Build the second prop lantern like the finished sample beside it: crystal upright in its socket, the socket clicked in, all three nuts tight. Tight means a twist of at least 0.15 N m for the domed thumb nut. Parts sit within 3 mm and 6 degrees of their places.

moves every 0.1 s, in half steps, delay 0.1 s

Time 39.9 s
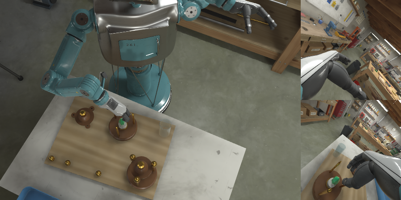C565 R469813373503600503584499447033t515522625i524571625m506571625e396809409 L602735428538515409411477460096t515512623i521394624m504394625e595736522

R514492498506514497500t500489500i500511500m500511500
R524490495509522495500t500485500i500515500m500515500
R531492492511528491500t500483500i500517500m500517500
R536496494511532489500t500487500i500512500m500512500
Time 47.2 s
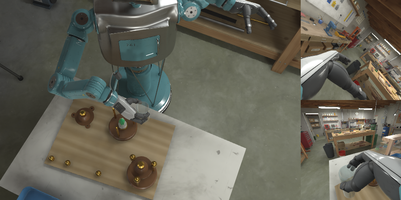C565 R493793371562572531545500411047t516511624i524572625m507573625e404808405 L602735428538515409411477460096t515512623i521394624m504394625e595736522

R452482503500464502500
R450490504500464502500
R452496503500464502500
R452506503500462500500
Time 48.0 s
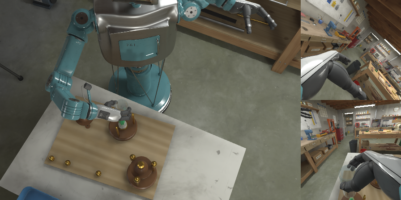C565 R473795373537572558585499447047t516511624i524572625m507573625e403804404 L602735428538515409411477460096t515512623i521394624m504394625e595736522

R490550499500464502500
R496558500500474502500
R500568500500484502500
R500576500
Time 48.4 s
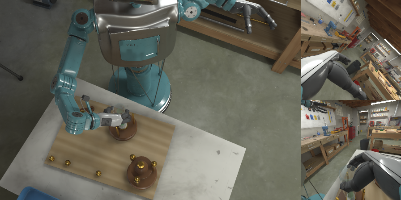C565 R470806373523573565594500467047t516511624i524572625m507573625e407806404 L602735428538515409411477460096t515512623i521394624m504394625e595736522

R500580500e492534515
R500570500498500500500e489528513
R500554500
R500530500
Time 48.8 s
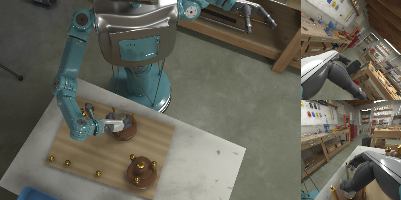C565 R470823373521573565595500469047t516511624i524572625m507573625e406814407 L602735428538515409411477460096t515512623i521394624m504394625e595736522

hold
R500500500
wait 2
R502500500
R502502500
R502506500
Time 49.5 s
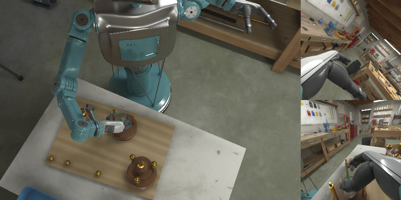C565 R470824373521573565595500469047t516511624i524572625m507573625e406814407 L602735428538515409411477460096t515512623i521394624m504394625e595736522

R500508500
R500510500
R500512500
hold
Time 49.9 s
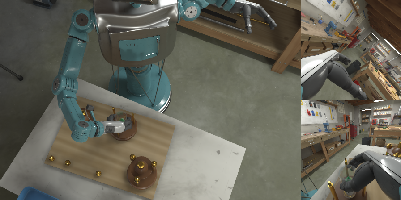C565 R470826373521573565595500469047t516511624i524572625m507573625e406815407 L602735428538515409411477460096t515512623i521394624m504394625e595736522

hold
R500500500
hold
Rt501516499i499492499m499491498
Rt500506500i500497500m500497500
Rt500499500i500501500m500501500
Rt500499500
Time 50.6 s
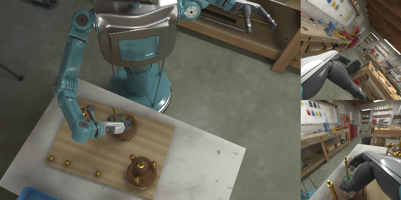C565 R471827373521573565595500469048t516510625i524572626m506573625e406816407 L602735428538515409411477460096t515512623i521394624m504394625e595736522

Rt500499500i500502500m500502500
Rt500498500i500502500m500502500
Rt500495500i500507500m500507500
Ri500511500m500510500
Rt500498500
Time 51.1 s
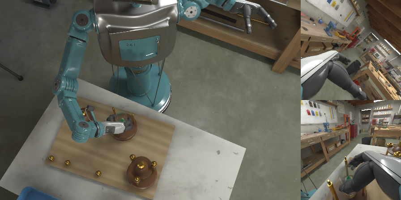C565 R470827373521573565595500469058t515505625i524578626m507579626e406816407 L602735428538515409411477460096t515512623i521394624m504394625e595736522

Rt500502500
Rt500504500i499502500
hold
hold
R500472500t500502500i500499500m500497500
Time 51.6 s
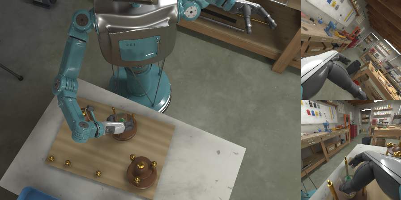C565 R470827373521573565595500469063t516507625i524585626m507585625e406816407 L602735428538515409411477460096t515512623i521394624m504394625e595736522

R498446500t499504500i500497500m500496500
R487438506500506500500m500496500
R467448512500512500500t500504500i500496500
R432468520498520500500t500506499m500496499
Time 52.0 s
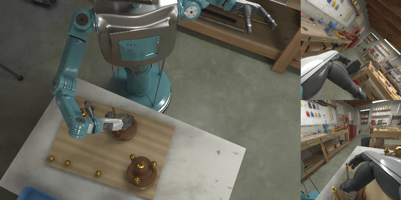C565 R469817374523573564594500466057t515510625i524583626m507582626e405812406 L602735428538515409411477460096t515512623i521394624m504394625e595736522

R404492527498526500500t500501500i500499500m500499500
R393512530498528500500t500505500i500497500m500498500
R393524532498528500500t500499500i500500499m500502500
R395536532500528502500m500501500
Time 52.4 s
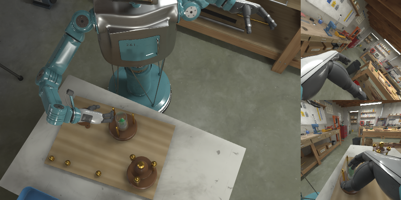C565 R446817380536575556584499446049t515515624i524580626m507579625e381816421 L602735428537515408411477460096t515512623i521394624m504394625e595736522

R397542532500528502500i500501500e406496599
R403552529498528502500e415486604
R412558526498526502500
R438558519500522502500
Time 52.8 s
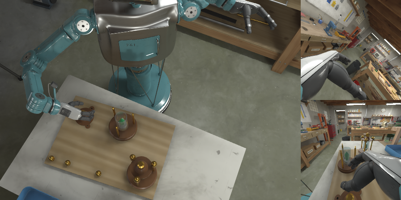C565 R426827386546576546571499430052t515513624i524581626m507581625e363814443 L602735428537515408411477460096t515512623i521394624m504394625e595736522

R465550512500516502500
R485530506
hold
R500502500
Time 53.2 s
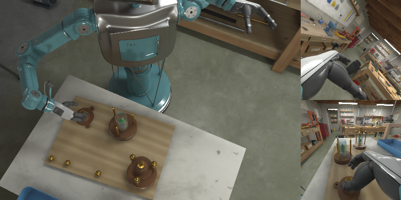C565 R421834387549576543566500425052t515513624i524581626m507581625e360814450 L602735428538515409411477460096t515512623i521394624m504394625e595736522

hold
hold
hold
R500518500t500505500i500495500m500495500
R500534500
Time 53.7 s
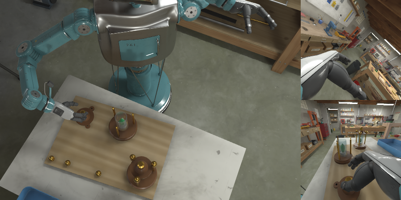C565 R421835387548576543566500425051t515514624i524580626m507580625e360814450 L602735428538515409411477460096t515512623i521394624m504394625e595736522

R500544500t500505500i500495500m500495500
R502542500t500504500i500495500m500495500
R502534500t500504500i500495500m500495500
R500524500t500504500i500494500m500495500
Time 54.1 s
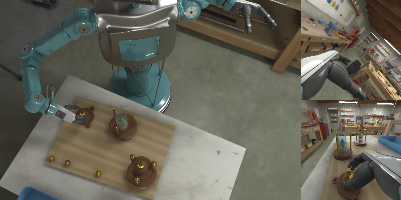C565 R422843387548576543566500425039t515519624i524573626m507573625e361817451 L602735428538515409411477460096t515512623i521394624m504394625e595736522

R500512500t500504500i500494500m500495500
R500504502t500504500i500494500m500495500
Rt500504500i500494500m500495500
R500500500t500504500i500494500m500495500
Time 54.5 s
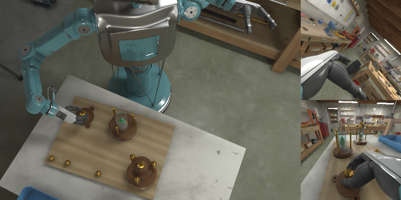C565 R422846388548576543566500425027t515524624i524565626m507567625e362819452 L602735428538515409411477460096t515512623i521394624m504394625e595736522

Rt500504500i500494500m500501500
Rt499500500i500498500m500499500
Rt500509498i499495498m500495498
Rt501519494i498491496m499490496
R500492500t502523493i498489496m499490496
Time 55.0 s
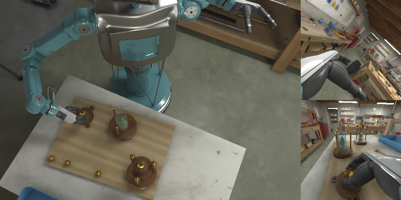C565 R422846387548576543566500425022t515526624i524562626m507564625e362819452 L602735428538515409411477460096t515512623i521394624m504394625e595736522

R500482500i499489496m499490496
R500470500t502522493m500489496
R500462500i498488496
R500462500t503524492
